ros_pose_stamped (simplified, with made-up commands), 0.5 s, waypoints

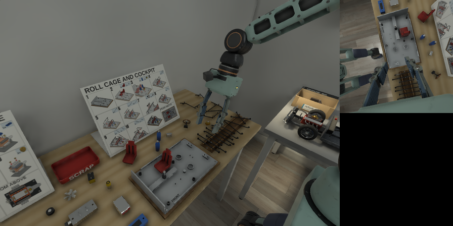R 422 -15 197, -1 31 -95, 100 3 0, 57. Base. Camera 170 442 596, 57 -58 -59, -69 -72 4
pose: {position: {x: 0.4222, y: -0.0155, z: 0.1968}, orientation: {x: -0.686, y: -0.710, z: -0.109, w: 0.114}}
gripper: {position: 0.0573}
base: {forward: 0.0000, left: 0.0000, turn_left: 0.000}

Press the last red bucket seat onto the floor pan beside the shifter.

pose: {position: {x: 0.5520, y: 0.1205, z: 0.2105}, orientation: {x: -0.574, y: -0.816, z: -0.038, w: 0.058}}
base: {forward: 0.0000, left: -0.0001, turn_left: 0.000}
